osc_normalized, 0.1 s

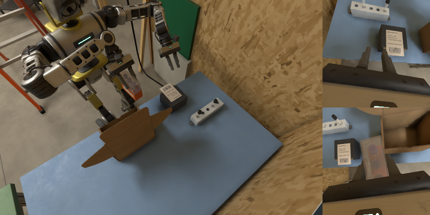R 466 -13 1082, 57 -6 -82, -10 -100 0, 44. L 513 266 1006, 69 -24 -68, -34 -94 0, 29. Base. Camera 881 -266 1656, -34 37 -86, 75 66 -1

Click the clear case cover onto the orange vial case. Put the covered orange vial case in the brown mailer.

[0.000, 0.000, 0.000, 0.000, 0.000, 0.000, 0.39, 0.000, 0.000, 0.000, 0.000, 0.000, 0.000, 0.48, 0.015, 0.003, -0.009]
